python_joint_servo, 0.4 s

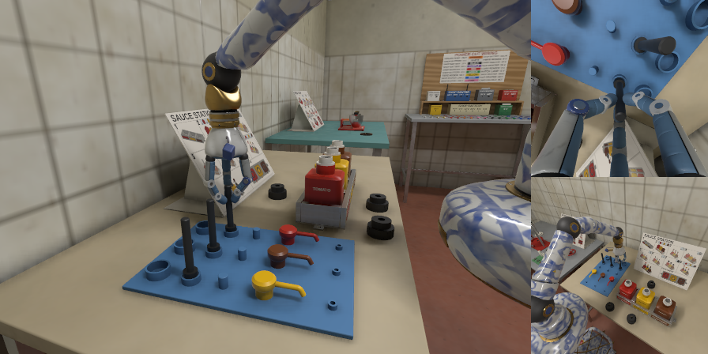R joints -15 53 -24 76 23 56 -14, 626 7 99, 0 -1 -100, 100 2 0, 9, tips 0 -12 146, 12 7 147, -10 6 146. Torso joints 568. Base. Camera 346 524 314, 34 -90 -29, -94 -35 -2
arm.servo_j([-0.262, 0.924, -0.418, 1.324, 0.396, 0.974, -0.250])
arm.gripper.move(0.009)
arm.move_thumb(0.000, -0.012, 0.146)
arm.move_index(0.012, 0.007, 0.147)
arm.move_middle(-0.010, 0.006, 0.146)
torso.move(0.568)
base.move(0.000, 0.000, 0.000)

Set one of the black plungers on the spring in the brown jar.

arm.servo_j([-0.276, 0.872, -0.461, 1.332, 0.403, 1.028, -0.270])
arm.gripper.move(0.000)
arm.move_thumb(0.000, -0.006, 0.143)
arm.move_index(0.004, 0.002, 0.142)
arm.move_middle(-0.004, 0.002, 0.143)
